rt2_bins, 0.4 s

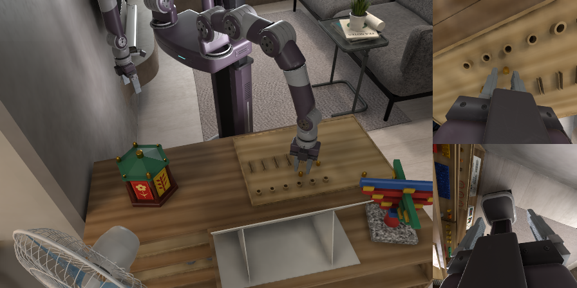R 329 -117 170, 0 -1 -100, 0 -100 1, 94. L 83 667 48, 7 3 -100, 47 -88 0, 32. Base. Camera 769 1152 996, -40 -60 -70, -77 63 -10

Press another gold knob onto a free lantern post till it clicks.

0 128 128 128 128 128 128 0 131 126 115 129 126 128 169 128 128 128
